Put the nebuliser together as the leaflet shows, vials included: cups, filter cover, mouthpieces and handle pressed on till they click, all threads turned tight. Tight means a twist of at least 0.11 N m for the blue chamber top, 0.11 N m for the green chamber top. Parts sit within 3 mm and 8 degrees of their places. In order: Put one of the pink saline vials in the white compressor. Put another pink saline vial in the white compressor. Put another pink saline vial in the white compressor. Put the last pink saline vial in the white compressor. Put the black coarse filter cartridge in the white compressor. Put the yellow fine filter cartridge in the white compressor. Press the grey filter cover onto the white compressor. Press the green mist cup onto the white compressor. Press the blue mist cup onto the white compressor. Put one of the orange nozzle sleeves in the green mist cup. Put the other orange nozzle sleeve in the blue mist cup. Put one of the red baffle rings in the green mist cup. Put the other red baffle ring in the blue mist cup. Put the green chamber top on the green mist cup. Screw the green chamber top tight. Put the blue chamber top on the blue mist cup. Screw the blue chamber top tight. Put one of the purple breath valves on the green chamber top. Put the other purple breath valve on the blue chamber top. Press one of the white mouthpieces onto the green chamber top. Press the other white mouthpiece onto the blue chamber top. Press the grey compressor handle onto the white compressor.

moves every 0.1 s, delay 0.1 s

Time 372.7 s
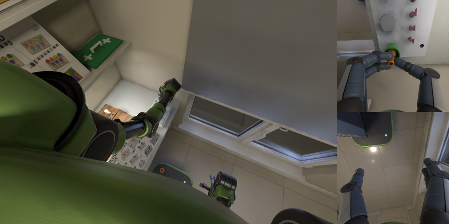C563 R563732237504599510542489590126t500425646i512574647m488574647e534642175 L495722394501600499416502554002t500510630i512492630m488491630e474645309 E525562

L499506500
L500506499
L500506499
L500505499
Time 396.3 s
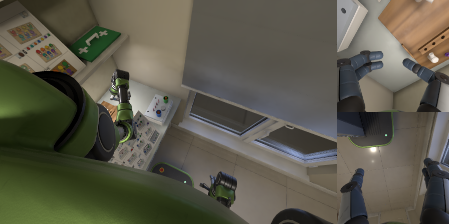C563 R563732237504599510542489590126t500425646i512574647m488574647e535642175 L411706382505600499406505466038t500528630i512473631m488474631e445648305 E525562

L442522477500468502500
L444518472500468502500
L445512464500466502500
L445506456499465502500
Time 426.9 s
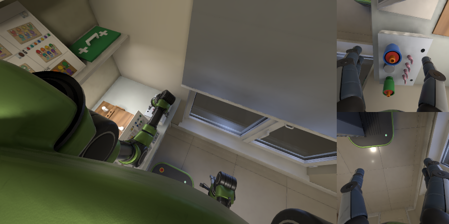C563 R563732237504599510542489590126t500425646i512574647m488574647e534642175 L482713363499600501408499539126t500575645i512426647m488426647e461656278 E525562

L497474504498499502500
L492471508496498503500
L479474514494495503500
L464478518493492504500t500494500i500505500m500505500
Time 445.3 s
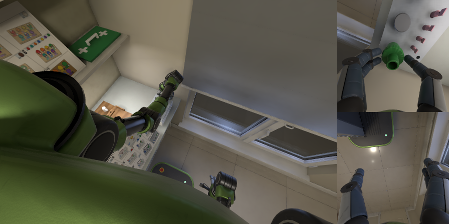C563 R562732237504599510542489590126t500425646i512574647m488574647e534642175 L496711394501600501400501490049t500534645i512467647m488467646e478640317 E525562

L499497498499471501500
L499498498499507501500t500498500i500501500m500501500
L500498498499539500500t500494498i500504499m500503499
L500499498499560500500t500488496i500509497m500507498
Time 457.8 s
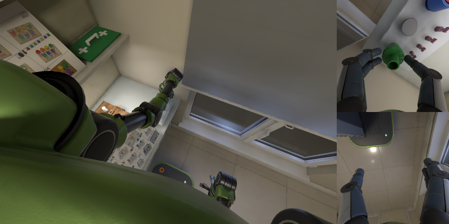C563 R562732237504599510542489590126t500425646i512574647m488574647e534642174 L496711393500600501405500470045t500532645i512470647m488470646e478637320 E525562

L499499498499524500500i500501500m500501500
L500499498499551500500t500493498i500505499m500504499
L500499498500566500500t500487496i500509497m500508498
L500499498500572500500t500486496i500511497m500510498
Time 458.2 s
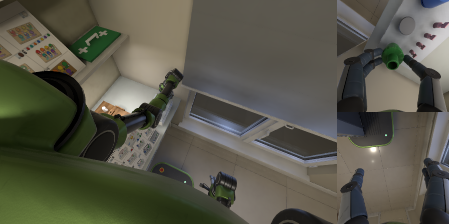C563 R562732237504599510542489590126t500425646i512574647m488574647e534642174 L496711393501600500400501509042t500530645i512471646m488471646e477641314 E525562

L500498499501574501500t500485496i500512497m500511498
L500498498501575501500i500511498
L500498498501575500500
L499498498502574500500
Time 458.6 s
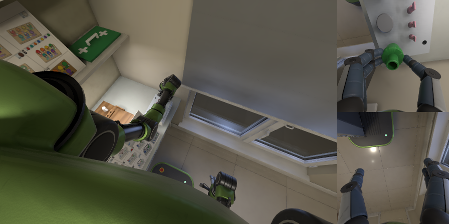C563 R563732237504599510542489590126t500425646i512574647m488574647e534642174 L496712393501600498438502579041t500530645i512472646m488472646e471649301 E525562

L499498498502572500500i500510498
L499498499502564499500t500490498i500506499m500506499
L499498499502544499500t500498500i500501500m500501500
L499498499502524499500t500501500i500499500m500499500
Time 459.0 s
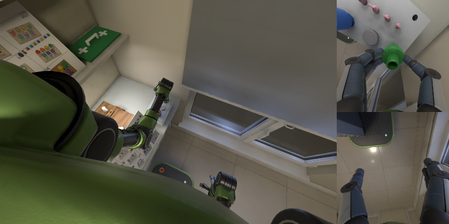C563 R562732237504599510542489590126t500425646i512574647m488574647e534642174 L496712393500600499505501600042t500531645i512472647m488472646e465652295 E525562

Lt500502500i500498500m500497500
L500499499501497499500t500502500i500497500m500497500
L500499499500476500500
L500500499500455500500
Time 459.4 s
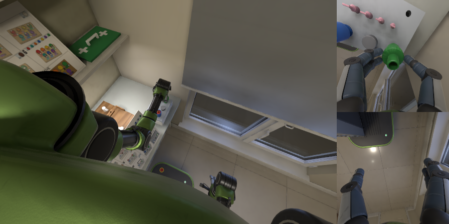C563 R563732237504599510542489590126t500425646i512574647m488574647e534642175 L496711393500600500505500600047t500534645i512469647m488469646e465652295 E525562

L500499500500439500500
L500499500501431500500
L500498501501427501500
L500498501501426501500t500500499
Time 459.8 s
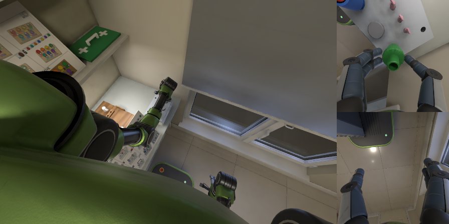C563 R563732237504599510542489590126t500425646i512574647m488574647e534642175 L496712393501600499439502579048t500534645i512469647m488469646e470649301 E525562

L500498501501425502500
L500498500500425502500i500498500m500498500
L499498500500426501500t500500501
L499498499499429501500t500497501i500504500m500504500
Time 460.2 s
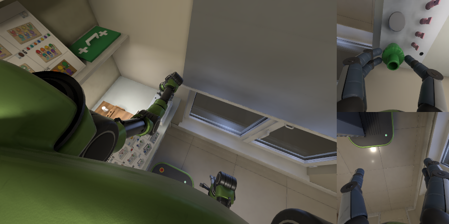C563 R562732237504599510542489590126t500425646i512574647m488574647e534642175 L496712394501600501400501509049t500534645i512468647m488468646e477642314 E525562

L498498499499448501500t500496501
L499498498499474501500t500495500
L499498498499511500500t500498500i500501500m500500499
L500499498499542500500t500493498i500505499m500504499
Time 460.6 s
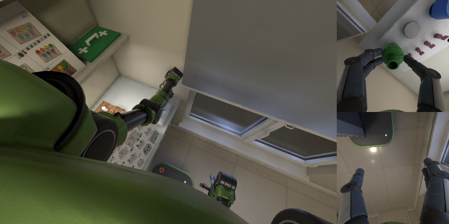C563 R562732237504599510542489590126t500425646i512574647m488574647e534642174 L496712393500600501404500470044t500532646i512471647m488471646e479637321 E525562

L500499498500562500500t500488497i500510498m500509498
L499498498500571500500t500486496i500511497m500510498
L499498498501574500500t500485496i500513497m500512498
L499498498501575501500i500512497m500511498
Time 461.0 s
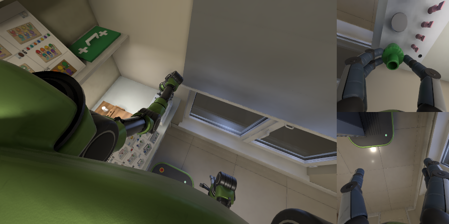C563 R562732237504599510542489590126t500425646i512574647m488574647e534642174 L496712393501600499408502540041t500530645i512472647m488473646e475645309 E525562

L499498498501575501500t500486497i500511497
L499498498502575501500t500487497m500509498
L499498498502573500500i500510498
L499498499502569499500t500489498i500508499m500507499
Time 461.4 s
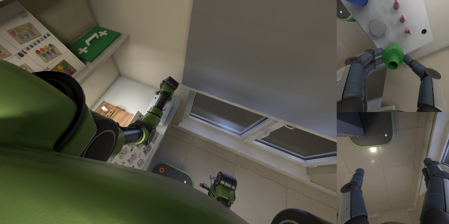C563 R562732237504599510542489590126t500425646i512574647m488574647e534642174 L496712393500600498467502595041t500531645i512473646m488473646e468651297 E525562

L499498499502552499500t500495499i500503499m500503499
L499498500502531499500t500500499i500499500m500499500
Lt500501500i500498500m500498500
L499499500501504500500t500502500i500497500m500497500
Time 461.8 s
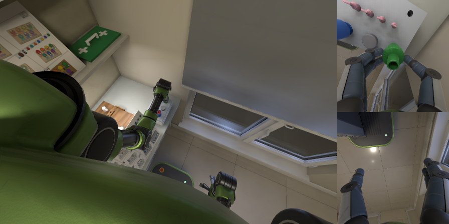C563 R563732237504599510542489590126t500425646i512574647m488574647e534642175 L496712393500600499512501599044t500533645i512471647m488472646e465652295 E525562

L499499499501485500500t500502500i500497500m500497500
L499500499500463500500t500502500m500497500
L500499499500445500500
L500499500501434500500m500499500
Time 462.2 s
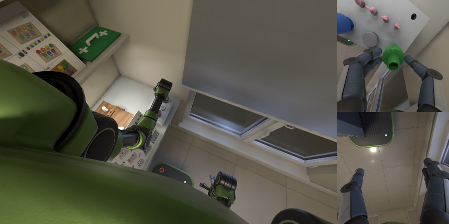C563 R563732237504599510542489590126t500425646i512574647m488574647e534642175 L496712393501600499482501598049t500535645i512469647m488469646e467652296 E525562

L501498500501428501500i500498500m500498500
L500498501501426501500t500499500
L500498501501425501500
L499498501500425502500
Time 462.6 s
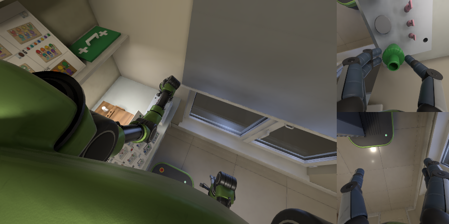C563 R563732237504599510542489590126t500425646i512574647m488574647e534642175 L496712393502600500417502555050t500534645i512467647m488467646e473647306 E525562

L499498500500425502500
L499498499499426501500i500501500m500501500
L499498499499440501500t500495500i500505500m500505500
L499497499499462501500
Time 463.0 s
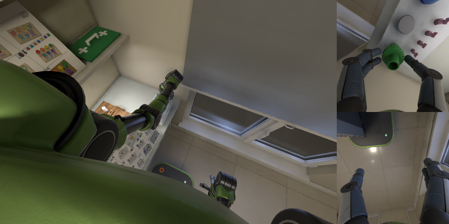C563 R562732237504599510542489590126t500425646i512574647m488574647e534642174 L496712393501600501402501479048t500533645i512468647m488468646e478638319 E525562

L499498499499496501500t500499500
L499498498499530500500t500497499i500502499m500501499
L500499498500555500500t500492498i500506498m500505499
L499499498500568500500t500485496i500510497m500509498
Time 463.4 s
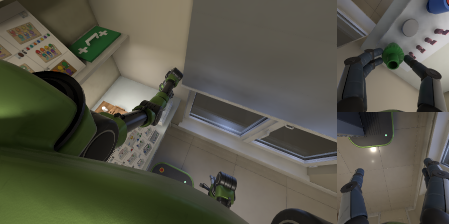C563 R562732237504599510542489590126t500425646i512574647m488574647e534642174 L496712393501600500400501493043t500531645i512471646m488472646e478639317 E525562

L499498498500573501500
L499498498501575501500t500485497i500512498m500511498
L499498498501575501500
L499498498501575500500
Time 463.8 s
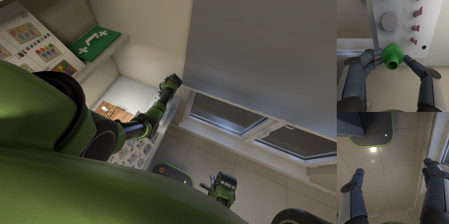C563 R562732237504599510542489590126t500425646i512574647m488574647e534642174 L496712393501600499427501568041t500530645i512472646m488473646e472648304 E525562

L499498498502573500500
L499498498502571500500t500486497i500510498m500509498
L499498499503560499500t500488497i500508498m500507498
L498498500502539499500t500488497i500507498m500506498
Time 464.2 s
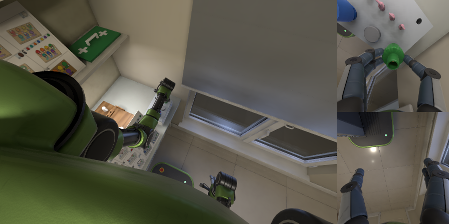C563 R562732237504599510542489590126t500425646i512574647m488574647e534642174 L496712393500600499496501600041t500531645i512473647m488473646e466652295 E525562

L499498500502520499500t500489497
Lm500506499
hold
Lm500507498
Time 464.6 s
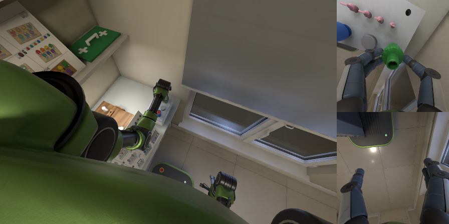C563 R562732237504599510542489590126t500425646i512574647m488574647e534642175 L496712393500600500513500599041t500530645i512472647m488472646e465652294 E525562

hold
Lt500491498i500507498m500506498
L499498499t500497500i500503500m500502500
L499498499500500500500t500501500i500499500m500499500
Lt500502500i500498500m500498500
L499499499500498500500t500503500i500497500m500497500
L499500499500481500500i500497500m500497500
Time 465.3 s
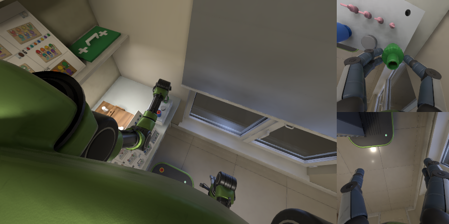C563 R563732237504599510542489590126t500425646i512574647m488574647e534642175 L496712394500600500513500599046t500533645i512470647m488470646e465652295 E525562

L500500499500461500500
L500500499500443500500i500498500m500498500
L500499500500433500500i500498500m500498500
L500499500501428500500
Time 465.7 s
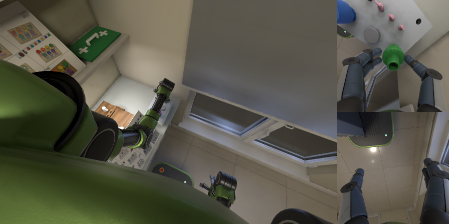C563 R563732237504599510542489590126t500425646i512574647m488574647e534642175 L496712393501600499462501593050t500534645i512467647m488468646e468651298 E525562

L500498501501426501500
L500498501501425502500
L500497500500425502500
L499498500500425501500
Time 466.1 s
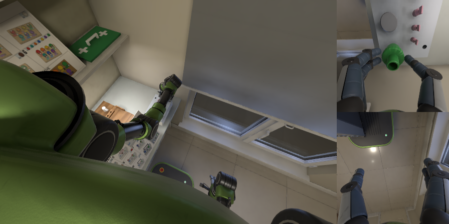C563 R563732237504599510542489590126t500425646i512574647m488574647e534642175 L496712393501600500406501535051t500534645i512467647m488467646e475645310 E525562

L499498499499426501500t500498500i500502500m500501500
L498498499499442501500t500495500i500505500m500505500
L498497498499465501500
L499498498499494501500t500501500i500505500
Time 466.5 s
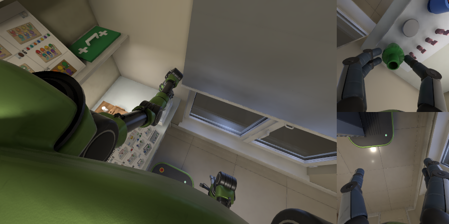C563 R562732237504599510542489590126t500425646i512574647m488574647e534642174 L495712393500600501405500469045t500532646i512470647m488470646e479636321 E525562

L500498498499519500500t500498499i500502499m500501500
L500499498499526500500t500492498i500506498m500504499
L499499498500520500500t500485496i500510497m500509498
Lt500485496i500510497m500510497
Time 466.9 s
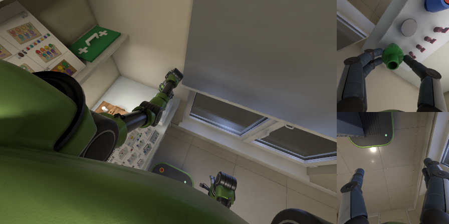C563 R562732237504599510542489590126t500425646i512574647m488574647e534642175 L495712393500600500401500487042t500530645i512471646m488471646e478639318 E525562

Lt500485496i500512497m500512497
Lt500486497
hold
L500499499500503500500
L500499499500513500500
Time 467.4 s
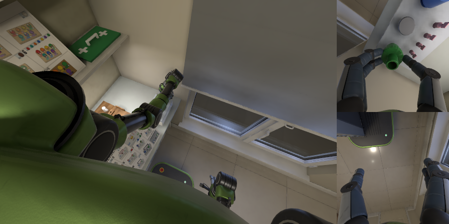C563 R562732237504599510542489590126t500425646i512574647m488574647e534642174 L495712393500600500400500490041t500529645i512471646m488471646e478639317 E525562

L500499499500524500500
L500499499500531500500
L500499499500535500500
L500499499500536500500
